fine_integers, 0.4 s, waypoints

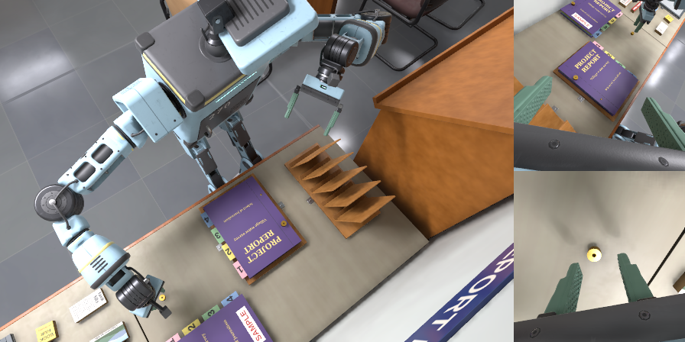R 375 -592 50, 1 0 -100, 43 -90 0, 44. L 383 56 400, 20 -74 -65, -94 -34 8, 110. Base. Camera 672 -401 1195, -32 28 -90, 69 72 -2
37498,-59183,5018,-30608,-6987,-96,4438,38326,5557,40033,20233,-13665,8617,11000,0,0,0

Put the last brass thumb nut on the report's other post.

37473,-59435,4850,-30670,-7122,-96,4438,38321,5583,40036,20232,-13666,8616,11000,-6,-10,0
